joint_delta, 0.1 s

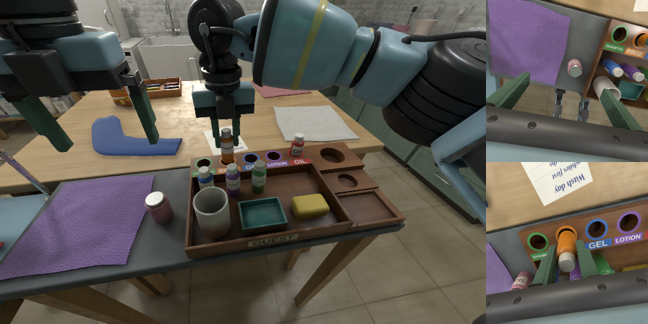R joints 140 10 -89 71 -77 99 -119, 575 -28 97, 0 0 -100, 1 -100 0, 29. L joints 156 33 -91 97 119 -102 67, 477 144 189, 0 0 -100, 0 -100 0, 110. Torso joints 280. Base. Head -9 42. Camera 234 -13 337, 73 -11 -67, -15 -99 0

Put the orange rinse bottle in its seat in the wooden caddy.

R499501500501499499500497 B500500500
